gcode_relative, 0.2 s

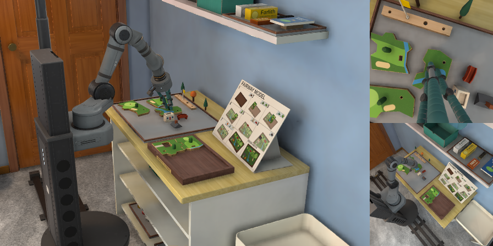R 558 174 46, 35 20 -91, 81 -55 20, 18. Base. Camera -490 -1992 975, 43 81 -39, 89 -47 0

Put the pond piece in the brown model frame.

G91 G1 X-0.7 Y-5.3 Z22.6 A0.0 B0.1 C-0.5 S12.3
